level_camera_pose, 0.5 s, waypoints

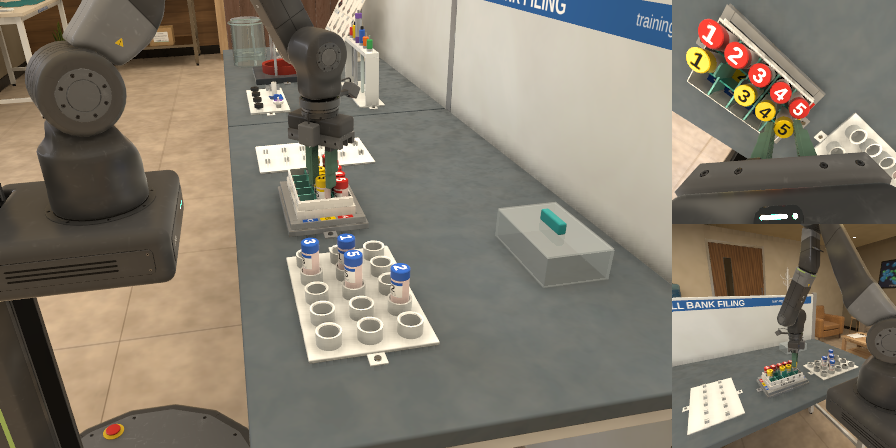R -37 410 982, -1 100 2, 83 2 -56, 26. Base. Camera 502, -1 46 89, 100 3 0
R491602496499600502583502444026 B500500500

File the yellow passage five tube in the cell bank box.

R491605496499600502583502444036
